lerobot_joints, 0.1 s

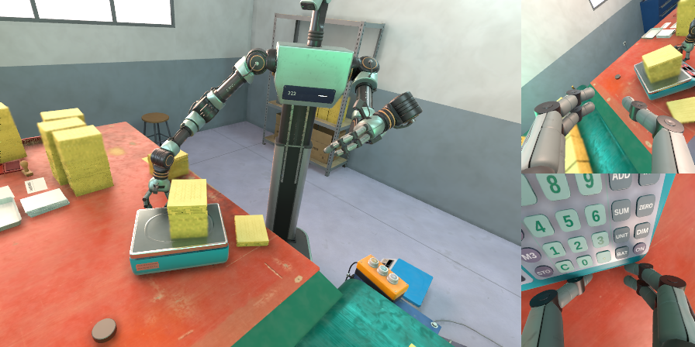R joints 0 44 59 45 -55 61, 391 -624 807, 18 -13 -98, 12 -98 15, 44, tips 0 -31 146, 12 31 146, -12 30 147. L joints 50 -7 77 49 -88 12, 687 -4 1293, 37 -82 -44, -87 -13 -48, 38, tips 0 29 146, 12 -27 147, -12 -27 147. Torso joints 856. Camera 1373 -211 1591, -87 2 -50, -2 100 9
{"right_j1.pos": -0.5, "right_j2.pos": 44.1, "right_j3.pos": 58.6, "right_j4.pos": 45.4, "right_j5.pos": -55.4, "right_j6.pos": 61.0, "right_grip.pos": 35, "right_thumb_x.pos": 0.0, "right_thumb_y.pos": -31.2, "right_thumb_z.pos": 145.5, "right_index_x.pos": 11.5, "right_index_y.pos": 30.7, "right_index_z.pos": 146.5, "right_middle_x.pos": -11.5, "right_middle_y.pos": 30.1, "right_middle_z.pos": 146.8, "left_j1.pos": 50.3, "left_j2.pos": -6.5, "left_j3.pos": 77.3, "left_j4.pos": 49.0, "left_j5.pos": -87.5, "left_j6.pos": 12.3, "left_grip.pos": 30, "left_thumb_x.pos": 0.0, "left_thumb_y.pos": 28.6, "left_thumb_z.pos": 145.7, "left_index_x.pos": 11.5, "left_index_y.pos": -27.0, "left_index_z.pos": 146.9, "left_middle_x.pos": -11.5, "left_middle_y.pos": -27.0, "left_middle_z.pos": 146.9, "t1.pos": 855.9}

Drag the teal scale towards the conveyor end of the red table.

{"right_j1.pos": 8.6, "right_j2.pos": 40.9, "right_j3.pos": 50.1, "right_j4.pos": 42.4, "right_j5.pos": -55.2, "right_j6.pos": 52.9, "right_grip.pos": 38, "right_thumb_x.pos": 0.0, "right_thumb_y.pos": -34.5, "right_thumb_z.pos": 146.4, "right_index_x.pos": 11.5, "right_index_y.pos": 30.3, "right_index_z.pos": 146.5, "right_middle_x.pos": -11.5, "right_middle_y.pos": 30.2, "right_middle_z.pos": 146.6, "left_j1.pos": 54.0, "left_j2.pos": -7.7, "left_j3.pos": 68.5, "left_j4.pos": 52.3, "left_j5.pos": -84.1, "left_j6.pos": 16.4, "left_grip.pos": 31, "left_thumb_x.pos": 0.0, "left_thumb_y.pos": 28.4, "left_thumb_z.pos": 145.8, "left_index_x.pos": 11.5, "left_index_y.pos": -27.3, "left_index_z.pos": 147.0, "left_middle_x.pos": -11.5, "left_middle_y.pos": -27.3, "left_middle_z.pos": 147.0, "t1.pos": 855.8}
